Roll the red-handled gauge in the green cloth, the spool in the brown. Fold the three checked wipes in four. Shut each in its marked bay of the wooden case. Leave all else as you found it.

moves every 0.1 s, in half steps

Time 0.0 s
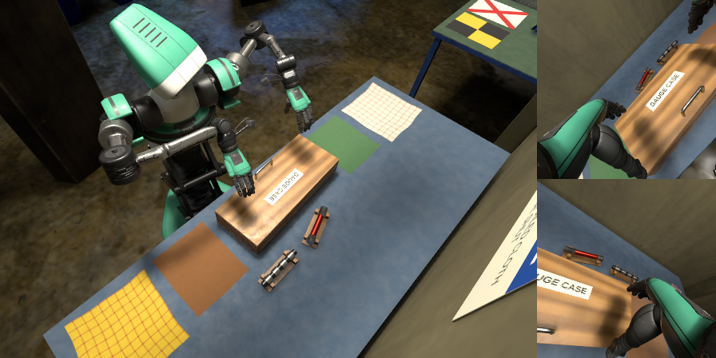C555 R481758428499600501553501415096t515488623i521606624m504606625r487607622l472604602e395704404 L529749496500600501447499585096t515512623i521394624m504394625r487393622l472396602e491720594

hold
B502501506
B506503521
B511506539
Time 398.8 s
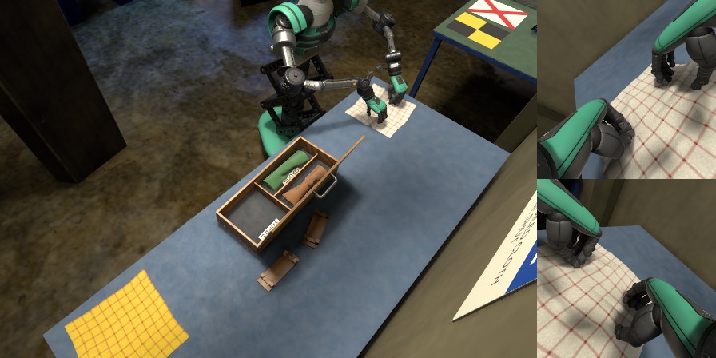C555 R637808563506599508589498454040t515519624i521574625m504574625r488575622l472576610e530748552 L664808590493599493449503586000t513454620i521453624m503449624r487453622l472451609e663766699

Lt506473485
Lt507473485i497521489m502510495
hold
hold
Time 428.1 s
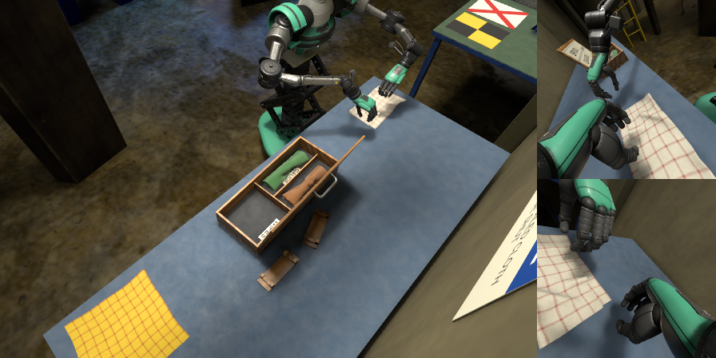C555 R617791546514599499595487470023t515528624i521566625m504566625r487566621l473568609e503737551 L647784584494600502570503572041t515481624i521425625m504426625r487425621l472423609e667752680

R457476476496488498500
R458476477496488495500
R464478480496488495500
R472484484
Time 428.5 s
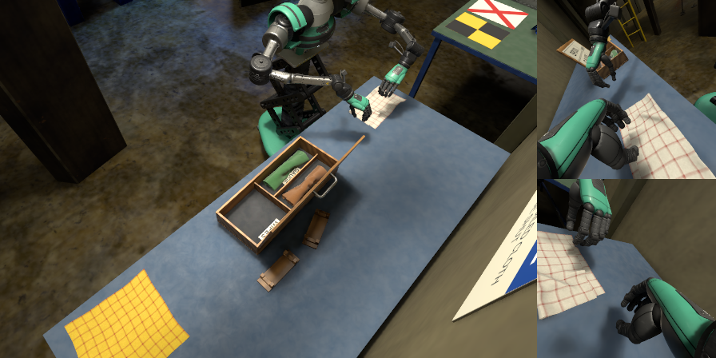C555 R609786541516599497596483479023t515528624i521566625m504566625r487566621l473568609e494734554 L647784584494600502570503572041t515481624i521425625m504426625r487425621l472423609e667752680

R481488489499494498500
R491494495
R496498498
hold
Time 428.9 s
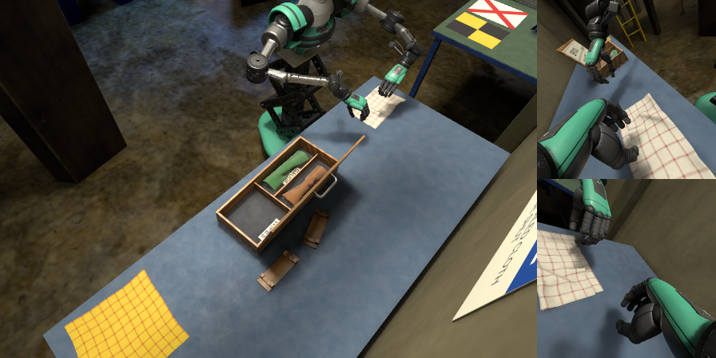C555 R606785540517598497597482481023t515528624i521566625m504566625r487566621l473568609e491733555 L647784584494600502569503572041t515481624i521425625m504426625r487425621l472423609e667752680

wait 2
L498502501t500506500i500494500m500494500r500494500l500494500
L498506501t500511500i500489500m500488500r500488500l500488500
L497514503t500514500i500486500m500486500r500486500l500486499
L495520504l500491499
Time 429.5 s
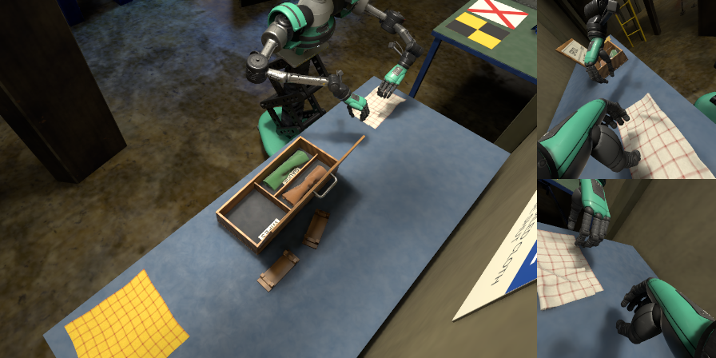C555 R606785540517598497597482481023t515528624i521566625m504566625r487566621l473568609e491733555 L647785584494600502570503572060t515491624i521415625m504415625r487415622l472412609e667753680

L494526505499500498500
L494528505
L494530505l500501500
L493530503
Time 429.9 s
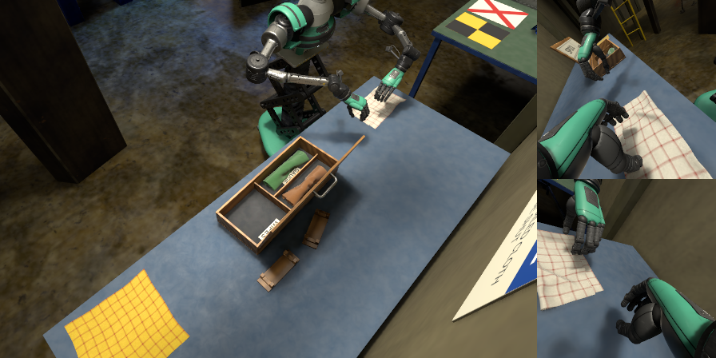C555 R606785540517598497597482481023t515528624i521566625m504566625r487566621l473568609e491733555 L646791585495600501570502572070t515496624i521411625m504411625r487410621l472409608e666756682

L494530505
L494530505497500500500l500499500
L494530505
L494530505
